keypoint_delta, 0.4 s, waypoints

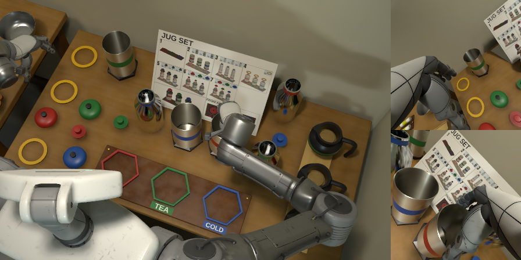R 90 1346 632, 0 100 0, -9 0 100, 97, tips 9 -7 134, 25 105 135, 7 108 135, -11 105 131. L -486 1189 768, 0 100 0, -42 0 -91, 104, tips 9 10 133, 25 -112 135, 6 -113 135, -11 -113 131. Base. Camera 1528, 0 91 42, 100 0 0

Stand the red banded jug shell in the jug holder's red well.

R488392496498501516501501485t502558498i498466499m499478499r500493501 L499500499501499500501499500 B500500500
